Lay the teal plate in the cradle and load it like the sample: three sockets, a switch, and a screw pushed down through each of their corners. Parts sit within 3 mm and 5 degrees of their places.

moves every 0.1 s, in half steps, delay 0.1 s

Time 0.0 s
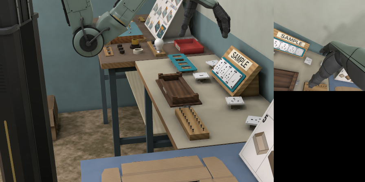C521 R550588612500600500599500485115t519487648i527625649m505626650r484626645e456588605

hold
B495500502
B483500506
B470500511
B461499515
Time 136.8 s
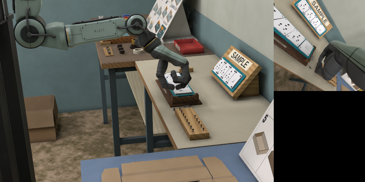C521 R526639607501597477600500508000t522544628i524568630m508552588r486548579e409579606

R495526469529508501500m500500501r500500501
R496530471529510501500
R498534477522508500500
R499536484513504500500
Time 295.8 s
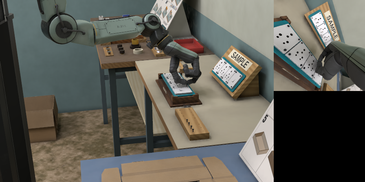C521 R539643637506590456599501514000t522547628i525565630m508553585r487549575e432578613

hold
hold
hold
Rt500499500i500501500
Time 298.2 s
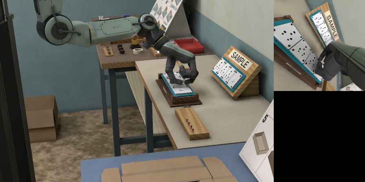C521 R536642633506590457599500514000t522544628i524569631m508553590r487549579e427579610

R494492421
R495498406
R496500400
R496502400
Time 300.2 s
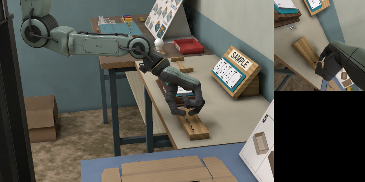C521 R532645569506590457599500514000t522544628i524570631m508553590r487549579e417579608

R501516503
R499512502
R500506500
hold
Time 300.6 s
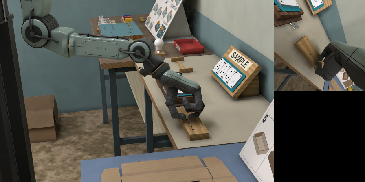C521 R532648569506590456599500514000t522544628i524570631m508553590r487549579e417579607

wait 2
Rt500503500i500497500
Rt500505500i500495500
Ri501495500
Rt500504500i501495500
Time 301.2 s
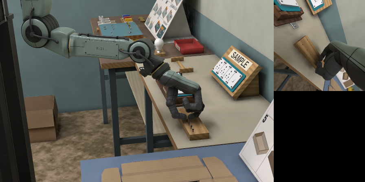C521 R532648569506590456599500514000t522547628i525566631m508553590r487549579e417579607

Rt500500499i500499499m500500499
Rm500500497r500500498
R500496500r500500497
R500488500t500502499i500498499m500499497
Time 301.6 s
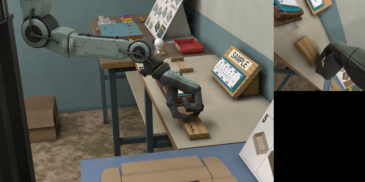C521 R532648569506590457599500514000t522547628i525565631m508553588r487549578e417579607

R498474508r500500498
R498460521m500500498
R497462547t501502500
R494480575
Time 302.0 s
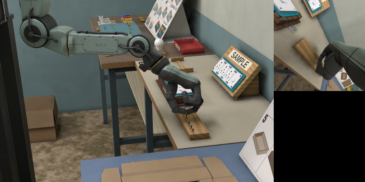C521 R532641572506590457599500514000t522547628i525565631m508553585r487549575e415579608

R493494592
R494498599
R494498599
R493498597502500501500
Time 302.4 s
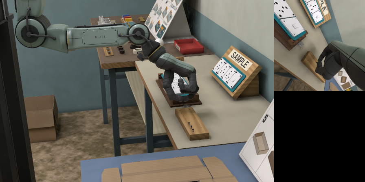C521 R530639590506590456599500514000t522547629i525565631m508553585r487549575e412579607

R493498597
R494498599
R494500599
R495500598
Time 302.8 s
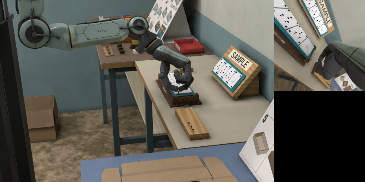C521 R529639611506590456599500514000t522547629i525565631m508553585r487549575e413579605

R494502586
R495508564
R497510538
R499506515
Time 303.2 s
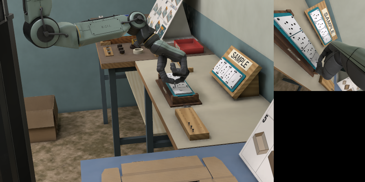C521 R527640631506590456599500514000t522547629i525565631m508553585r487549575e420579606

R501502503
R500500500502500501500
hold
R498500499
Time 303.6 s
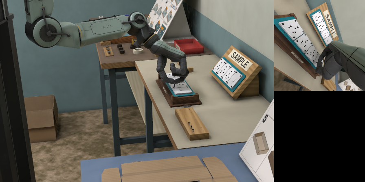C521 R527640632506590457599500514000t522547629i525565631m508553585r487549575e420579606

R496502498
hold
R499504497
R501504498
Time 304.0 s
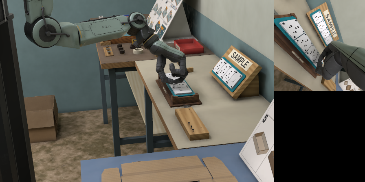C521 R527640632506590457599500514000t522547629i525565631m508553585r487549575e419579606

R503504499
R503504499
R501504498
R500504500
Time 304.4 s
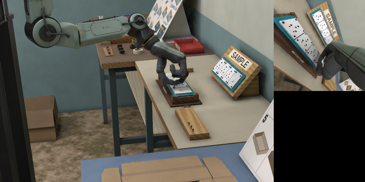C521 R527641631506590457599500514000t522547629i525565631m508553585r487549575e420579606

R500506500
R500506500
R500506500
R500504500
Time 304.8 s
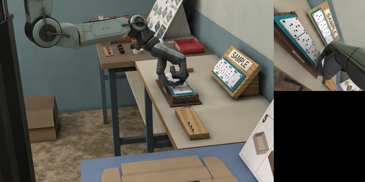C521 R527643631506590457599500514000t522547629i525565631m508553585r487549575e420579606

R500502500
hold
hold
Rt500502499i500499500
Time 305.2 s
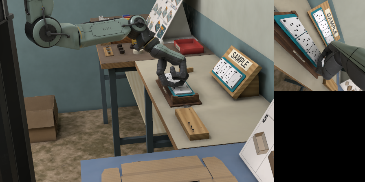C521 R527643631506590457599500514000t522547629i525565631m508553585r487549575e420579606

Rt500501500
Rt500499500i500501500
hold
Rt500498500i500502500m500500501
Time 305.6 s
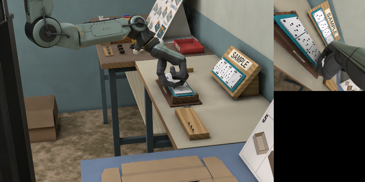C521 R527643631506590457599500514000t522547629i525566631m508553585r487549575e420579606

Rt500497500i500503500m500500502r500500502
Rm500500503r500500503
Rr500500503
Rm500500503
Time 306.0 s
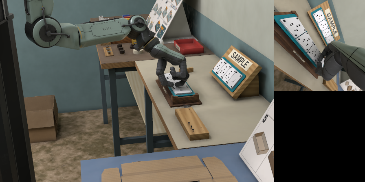C521 R527643631506590457599500514000t522544629i525568631m508553587r487549577e420579606

R500492500r500500501
R498486499
R494488499
R489494499
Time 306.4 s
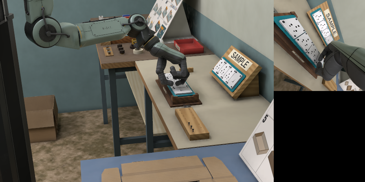C521 R527641631506590457599500514000t522544629i525569631m508553589r487549579e419579606

R487498498
R487504498
R492512498
R496516498
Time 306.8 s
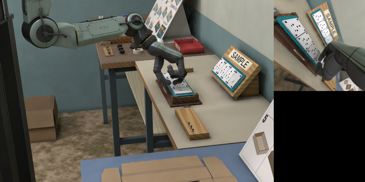C521 R524641631506590457599500514000t522544629i525569631m508553589r487549579e417579605

R500516500
R500512500
hold
hold
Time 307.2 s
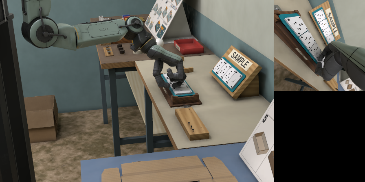C521 R524644631506590457599500514000t522544629i525568630m508553589r487549579e417579605

R498496499i499501501
R501490494
R503486470
R508484444
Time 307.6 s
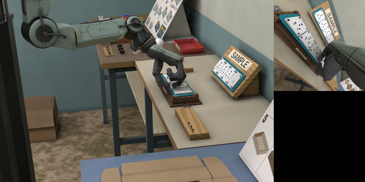C521 R524643631506590457599500514000t522544629i524569631m508553589r487549579e417579605

R510490420
R513498404
R512502399
R513500400
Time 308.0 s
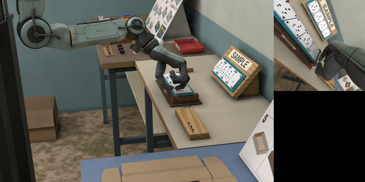C521 R526641614505590457599501514000t522544629i524569631m508553589r487549579e412579604

R513500400
R512502399
R512502399
R514502398
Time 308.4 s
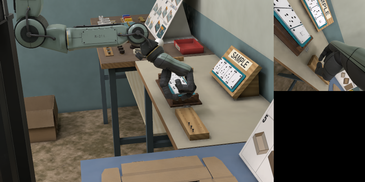C521 R529642592506590458599500514000t522544629i524569631m508553589r487549579e411579606

R514500398
R514502402
R509510422
R507514445
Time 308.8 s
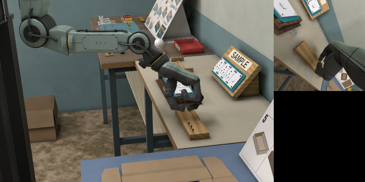C521 R532642568506590458599500514000t522544629i524569631m508553589r487549579e418579607

R502510472
R502502492
R500500500498500499500
hold
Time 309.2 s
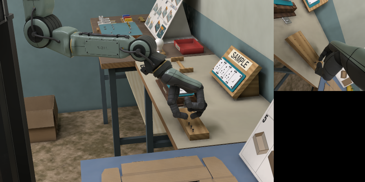C521 R533644563506590457599500514000t522544629i524569631m508553589r487549579e420579607

hold
R501510503
R501518503
R501518503
